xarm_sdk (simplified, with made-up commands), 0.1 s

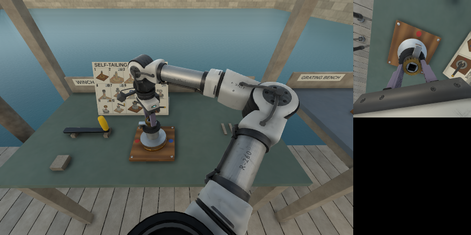R 692 58 162, 0 1 -100, 89 46 0, 45. Base. Camera 253 -8 570, 73 -7 -68, -10 -99 0
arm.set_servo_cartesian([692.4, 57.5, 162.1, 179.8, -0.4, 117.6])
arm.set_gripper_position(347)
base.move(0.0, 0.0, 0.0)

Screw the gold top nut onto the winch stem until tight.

arm.set_servo_cartesian([692.2, 56.4, 162.3, 180.2, 0.0, 87.9])
arm.set_gripper_position(272)
